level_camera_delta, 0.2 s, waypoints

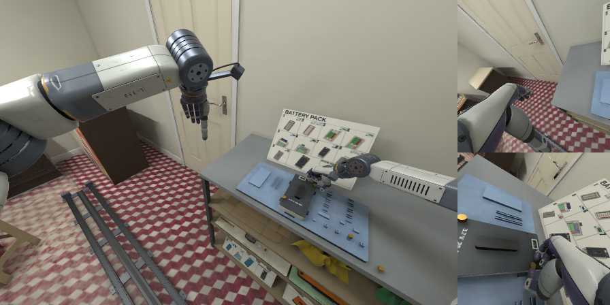R 385 520 469, 0 100 -1, -40 1 92, 8, tips 18 30 106, 18 64 108, 6 44 74, -9 40 65, -21 39 60. L -83 220 446, 0 100 0, 23 0 -97, 96, tips 15 12 123, 21 -106 124, 4 -106 125, -13 -107 122, -28 -104 102. Base. Camera 561, 0 58 81, 100 0 0

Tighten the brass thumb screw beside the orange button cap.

R499500501500463500499t500500500i500500500m500500500r500500499l500500500
